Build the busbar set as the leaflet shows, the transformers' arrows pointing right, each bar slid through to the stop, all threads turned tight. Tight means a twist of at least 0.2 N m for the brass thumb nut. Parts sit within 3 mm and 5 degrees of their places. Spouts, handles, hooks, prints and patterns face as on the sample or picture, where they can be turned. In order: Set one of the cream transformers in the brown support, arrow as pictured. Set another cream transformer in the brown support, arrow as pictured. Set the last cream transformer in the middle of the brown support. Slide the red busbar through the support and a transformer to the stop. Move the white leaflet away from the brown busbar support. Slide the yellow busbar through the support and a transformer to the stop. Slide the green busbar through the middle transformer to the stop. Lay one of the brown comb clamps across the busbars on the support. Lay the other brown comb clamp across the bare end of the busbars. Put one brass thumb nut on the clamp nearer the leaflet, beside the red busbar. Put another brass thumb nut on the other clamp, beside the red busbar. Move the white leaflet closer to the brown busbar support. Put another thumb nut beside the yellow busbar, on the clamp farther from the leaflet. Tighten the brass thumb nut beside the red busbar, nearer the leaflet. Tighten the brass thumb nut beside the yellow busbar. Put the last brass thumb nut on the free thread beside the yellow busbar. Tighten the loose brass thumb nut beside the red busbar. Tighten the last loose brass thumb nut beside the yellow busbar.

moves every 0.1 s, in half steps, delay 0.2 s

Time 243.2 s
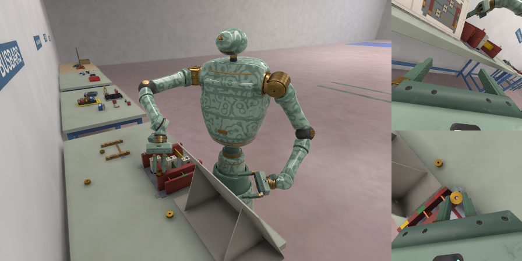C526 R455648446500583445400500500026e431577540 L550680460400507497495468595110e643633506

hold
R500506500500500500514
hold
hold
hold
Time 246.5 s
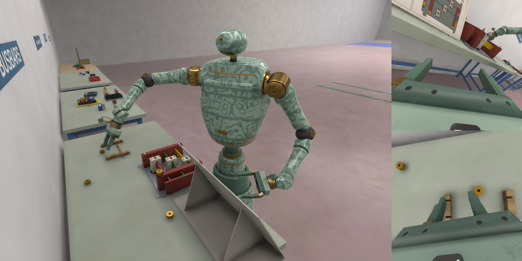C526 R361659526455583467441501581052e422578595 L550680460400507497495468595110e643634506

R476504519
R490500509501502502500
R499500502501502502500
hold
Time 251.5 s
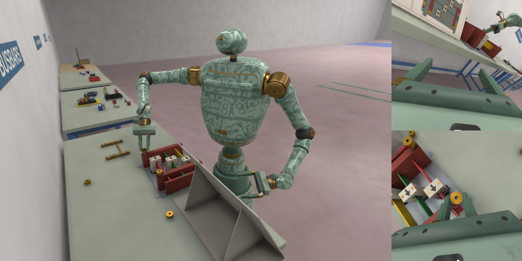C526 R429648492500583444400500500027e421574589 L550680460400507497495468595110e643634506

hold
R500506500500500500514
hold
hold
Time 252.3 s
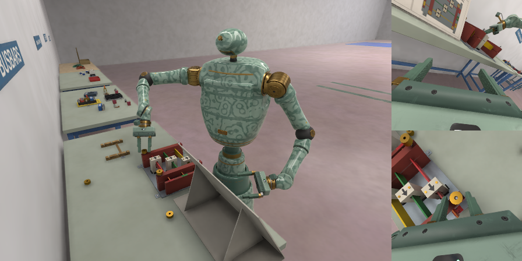C526 R429649493500583444400500500041e421575589 L550680460400507497495468595110e643634506

R499454496499500498500
R497440488499500496500
R486434464498502492500
R475432438496502486500
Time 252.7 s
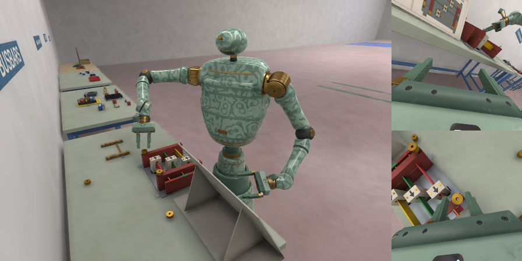C526 R428639491501582443400502500041e421571591 L550680460400507497495468595110e643633506

R469436423496502485500
R469442421496504485500
R473450431496504486500
R479460444495502491500
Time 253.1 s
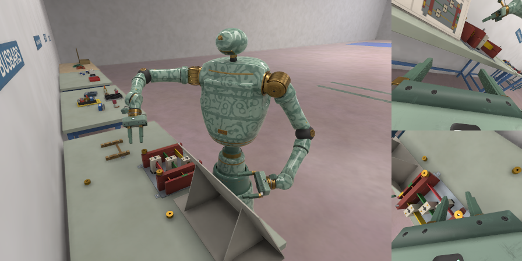C526 R422625476509580441401513502041e420568579 L550680460400507497495468595110e643633506

R483474461497502495500
R490486478
R495492491498500499500
R499496498
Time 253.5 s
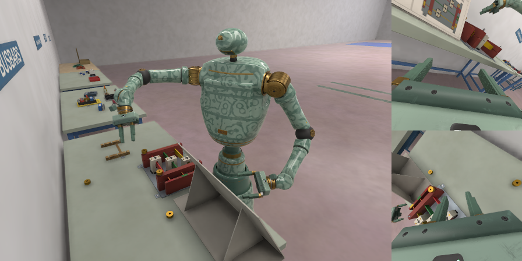C526 R418619467513579440402518503041e421567571 L550680460400507497495468595110e643633506

hold
hold
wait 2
B503501505
B507502514
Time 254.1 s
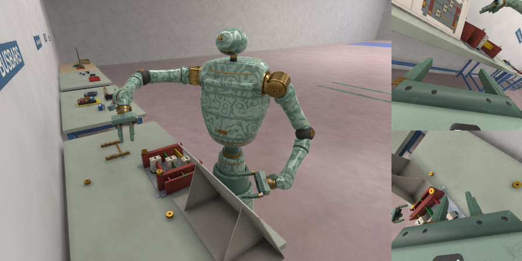C526 R418619466513578439402518502041e421567571 L550680460400507497495468595110e643633506

B512504525
B516505534
B520507542
B524508550
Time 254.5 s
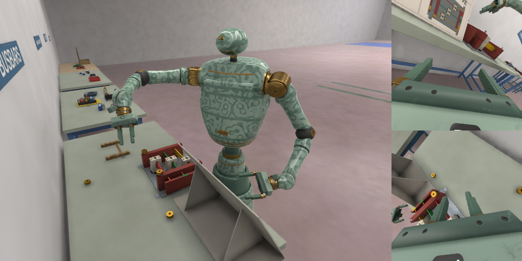C526 R422619455517578439402518497041e419567557 L554680456401507492490468594110e645633508

B526509556
B528510559
B529511561
B529511562
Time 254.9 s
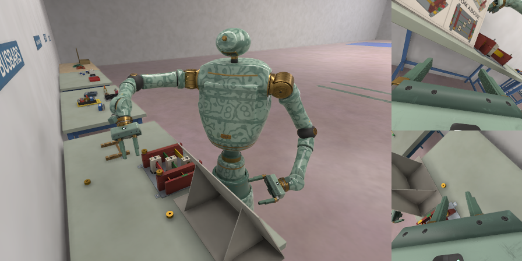C526 R437619424526578443404519481041e418567522 L568680446403508476475468591110e649633511

B529510561
B528510558
B525509554
B522508548
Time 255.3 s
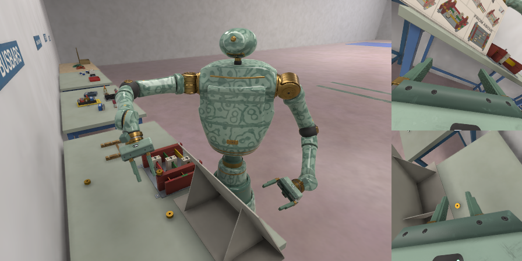C526 R461619390536578449409518463041e424567483 L585680437409507458458468585110e653633516

B519506540
B516505532
B511504523
B506502512
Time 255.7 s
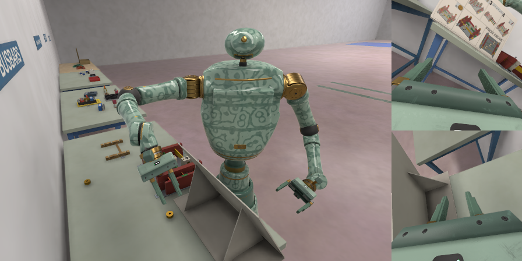C526 R483619369543578455415518451041e432567458 L600680432416507446447468578110e655633520

hold
R497498505500500500500
hold
hold
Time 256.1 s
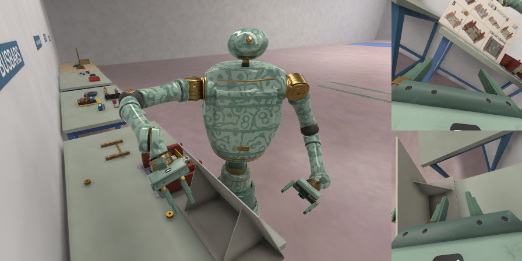C526 R489619365544578456416518448041e434567454 L603680432418507443444468577110e655633521

hold
R500498500
hold
hold
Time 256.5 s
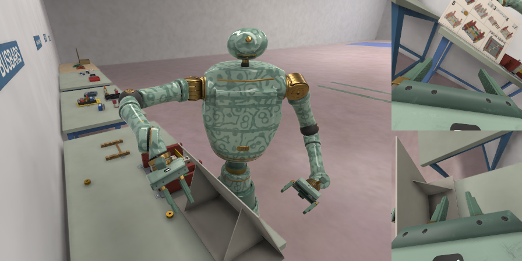C526 R488619365544578456416518448041e434567454 L603680432418507444444468577110e655633520

hold
R506492507501500498500
R510480516502502493500
R519464526503504487500
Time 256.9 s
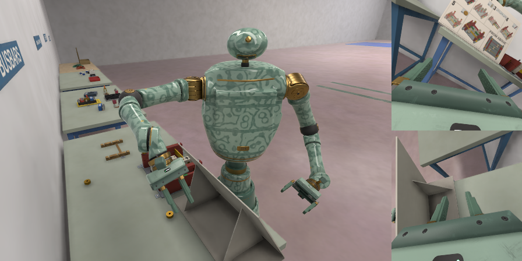C526 R489618365545578456416519449041e434567454 L603680432418507444444468577110e655633520

R531450537505504480500
R541436551508504475500
R547428558509504473500
R544436557507504473500
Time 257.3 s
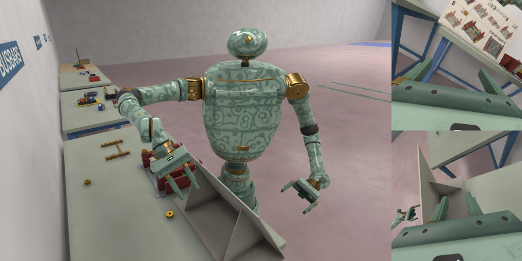C526 R495608373554573458418533452041e430565459 L603680432418507444444468577110e655633520

R538452550506504476500
R528476534504502484500
R517496518502500491500
R508504508501500496500
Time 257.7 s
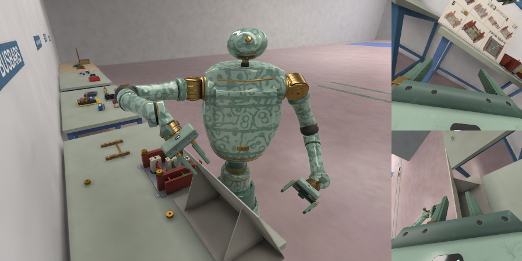C526 R504597384564565459424548456041e426565465 L603680432418507444444468577110e655633520

R501502504501500498500
hold
hold
R504506501
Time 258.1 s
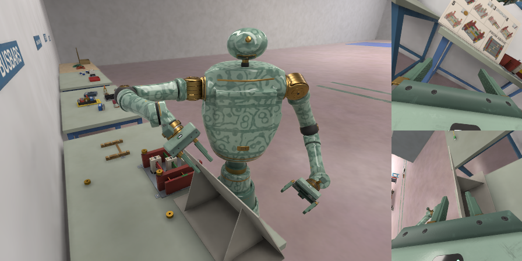C526 R504598385566563459425550457041e426566466 L603680432418507444444468577110e655633520

R509516502
R516530506
R521540509500498500500
R522540511
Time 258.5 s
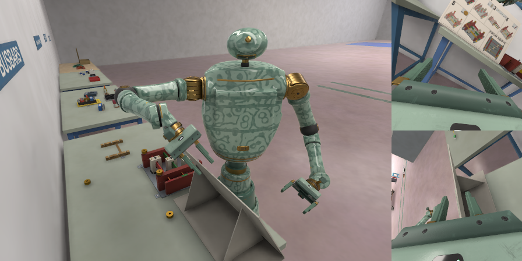C526 R506602385566564459425550457041e426567465 L603680432418507444444468577110e655633520

R520538513
R515528510
R510518506
R505508503
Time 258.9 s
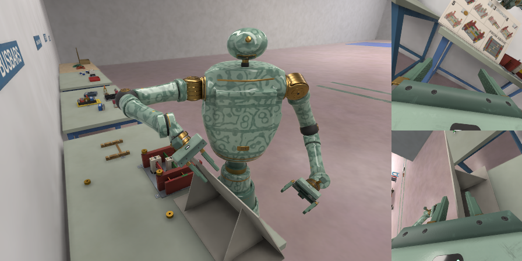C526 R511610387566563460425550456041e427569464 L603680432418507444444468577110e655633520

R501502502
hold
R500498500500500500460
R500498500
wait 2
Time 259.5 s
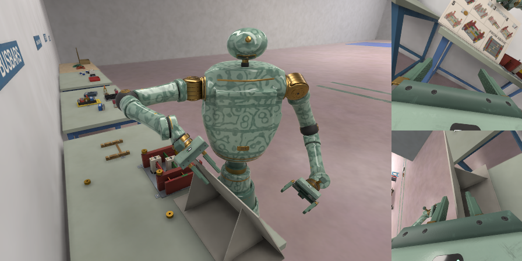C526 R511611387566564460425550456041e427570463 L603680432418507444444468577110e655633520

hold
hold
hold
hold
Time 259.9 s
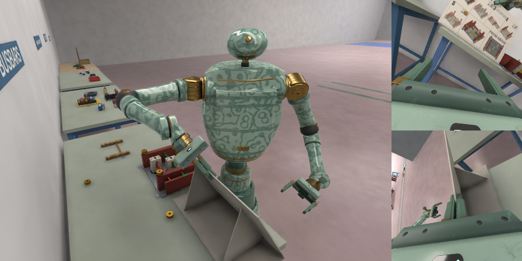C526 R511611387566564460425550456003e427570463 L603680432418507444444468577110e655633520

R500490500e500490500
R500478500
R498456499
R490440494
R467434478
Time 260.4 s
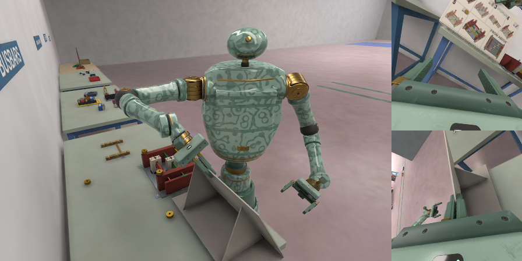C526 R511606387565564460425549456003e427567463 L603680432418507444444468577110e655633520

R446442461
R430460448
R420478443
R416494442
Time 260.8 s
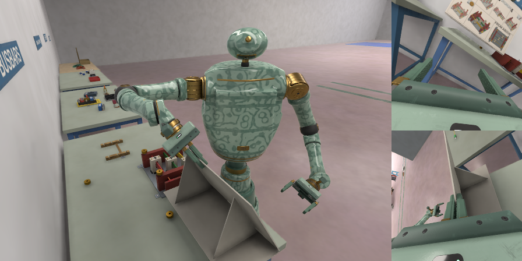C526 R500595380566564461425550456003e427564464 L603680432418507444444468577110e655633520

R414504442
R411506447
R408508456499504498500
R404508468
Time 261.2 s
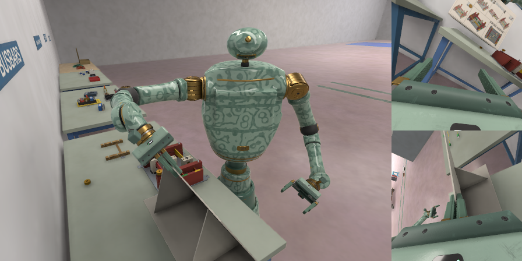C526 R481595368566564461426550455003e430566460 L603680431418507443444468577110e655633520

R400510481
R401510500
R403510516
R404512530
